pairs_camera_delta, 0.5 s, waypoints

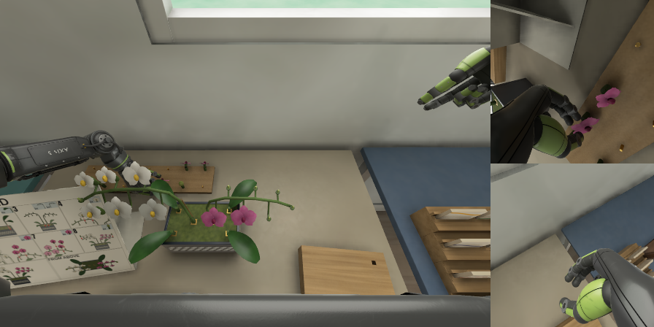R 366 -127 398, -55 50 67, 74 -7 66, 25, tips 15 27 124, 23 67 125, 6 67 125, -10 40 66, -21 39 60. L -317 62 717, 53 5 84, 1 -100 6, 16, tips 15 -31 124, 24 -62 126, 7 -63 125, -10 -40 66, -21 -39 59. Base. Head 0 54. Camera 684, 0 -58 -81

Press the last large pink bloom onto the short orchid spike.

R: position x=+0 y=+0 z=-1 rotation rx=+0.3 ry=+0.0 rz=-0.5 grip=+1 thumb thumb_x=+0 thumb_y=+0 thumb_z=-1 index index_x=+0 index_y=+0 index_z=+0 middle middle_x=+0 middle_y=-1 middle_z=+0 ring ring_x=+0 ring_y=+0 ring_z=+0 little little_x=+0 little_y=+0 little_z=-1 | L: position x=+2 y=+0 z=+3 rotation rx=+0.6 ry=+0.0 rz=+0.0 grip=-8 thumb thumb_x=+0 thumb_y=-4 thumb_z=+0 index index_x=+0 index_y=+6 index_z=+0 middle middle_x=+0 middle_y=+4 middle_z=+0 ring ring_x=+0 ring_y=+0 ring_z=-1 little little_x=+1 little_y=+0 little_z=+0 | base forward=+0 left=+0 turn_left=+0.0
